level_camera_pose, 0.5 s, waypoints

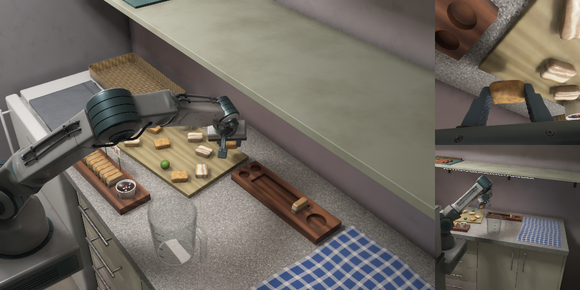R 37 894 1210, 11 84 54, -99 9 7, 44. Base. Camera 979, 0 60 80, 100 0 0
R509723552511584554401509507044 B500500500

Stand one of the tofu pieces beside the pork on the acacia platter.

R522720538529594520406532486043
